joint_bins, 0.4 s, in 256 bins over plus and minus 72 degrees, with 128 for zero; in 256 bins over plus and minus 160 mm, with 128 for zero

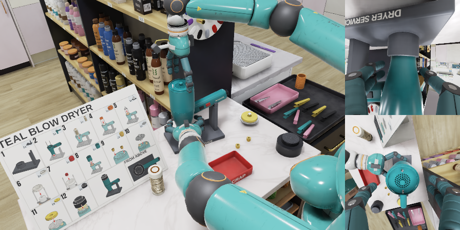R joints 95 61 -66 66 -86 100 -112, 572 -314 263, 1 0 -100, 75 -66 1, 109, tips 0 -64 146, 12 63 147, -12 62 147. L joints 90 -4 -102 42 -41 -9 51, 571 -312 85, 50 -80 -34, 85 53 1, 74, tips 0 46 145, 12 -45 146, -12 -46 147. Torso joints 478. Base. Camera 197 410 735, 40 -69 -60, -89 -45 -8

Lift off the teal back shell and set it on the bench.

122 128 127 132 126 122 130 202 128 128 128 128 124 128 128 124 128 128 128 128 128 128 128 128 151 128 128 128 128 128 128 128 128 128 128 128 128 128
